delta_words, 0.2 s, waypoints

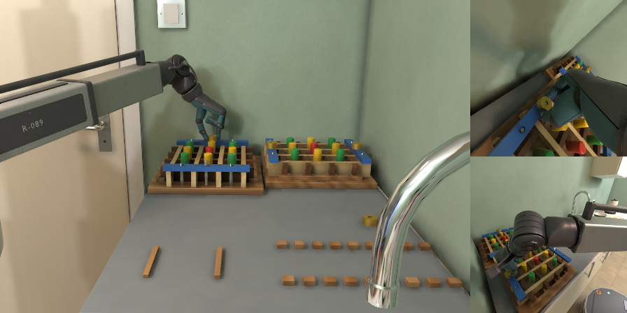R -65 326 1302, 1 100 0, 96 -1 27, 6, tips 14 28 122, 17 65 123, 7 32 70, -8 29 65, -17 31 56. Base. Camera 1338, 0 29 96, 100 -1 0

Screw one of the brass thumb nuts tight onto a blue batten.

R up 1 away 1 tipaway 0 close 6t503517494i501485495m500500500r500500498l501500501 B500500500
